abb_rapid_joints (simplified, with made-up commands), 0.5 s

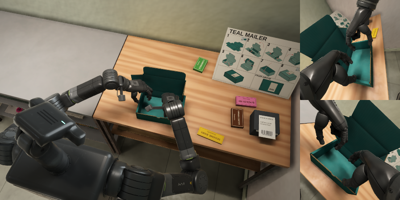R joints 22 37 -14 122 41 -87 19, 442 -219 901, -1 8 -100, 96 28 1, 63, tips 15 8 124, 24 86 125, 7 85 125, -10 40 66, -21 39 60. L joints 53 11 -55 95 52 -69 11, 458 -101 905, -8 -18 -98, -58 81 -10, 40, tips 15 -19 124, 24 -74 126, 6 -74 125, -11 -40 66, -22 -39 60. Torso joints 297. Base. Camera -88 -335 1969, 45 16 -88, 28 -96 -4
T_ROB_R: MoveAbsJ [22.1,36.8,-14.3,122.3,40.9,-87.2,18.8], v10, fine, tool0;
T_ROB_R: g_MoveTo 62.5;
T_ROB_R: Set_thumb [15.3,7.8,124.2];
T_ROB_R: Set_index [23.6,85.6,125.4];
T_ROB_R: Set_middle [6.6,85.1,125.3];
T_ROB_R: Set_ring [-9.5,40.1,65.8];
T_ROB_R: Set_little [-21.0,38.6,59.7];
T_ROB_L: MoveAbsJ [52.8,11.5,-55.3,94.5,52.2,-68.9,11.0], v10, fine, tool0;
T_ROB_L: g_MoveTo 39.5;
T_ROB_L: Set_thumb [15.2,-19.5,124.3];
T_ROB_L: Set_index [23.9,-73.8,125.5];
T_ROB_L: Set_middle [5.9,-74.2,125.3];
T_ROB_L: Set_ring [-10.5,-39.9,66.2];
T_ROB_L: Set_little [-21.7,-39.3,59.7];
Set_torso [296.6];
Set_base [0.0,0.0,0.0];

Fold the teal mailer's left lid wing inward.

T_ROB_R: MoveAbsJ [21.1,31.3,-24.2,111.4,28.6,-76.5,15.4], v200, fine, tool0;
T_ROB_R: g_MoveTo 62.4;
T_ROB_R: Set_thumb [15.4,7.7,124.2];
T_ROB_R: Set_index [23.5,85.0,125.4];
T_ROB_R: Set_middle [6.5,85.2,125.3];
T_ROB_R: Set_little [-20.5,38.7,59.0];
T_ROB_L: MoveAbsJ [43.7,21.2,-47.5,107.5,47.1,-67.7,30.5], v150, fine, tool0;
T_ROB_L: g_MoveTo 39.8;
T_ROB_L: Set_thumb [15.4,-19.1,124.3];
T_ROB_L: Set_index [23.5,-74.0,125.6];
T_ROB_L: Set_middle [6.4,-74.4,125.4];
T_ROB_L: Set_ring [-9.5,-39.9,66.2];
T_ROB_L: Set_little [-21.2,-39.3,59.4];
Set_torso [295.6];
Set_base [0.0,-0.1,0.0];
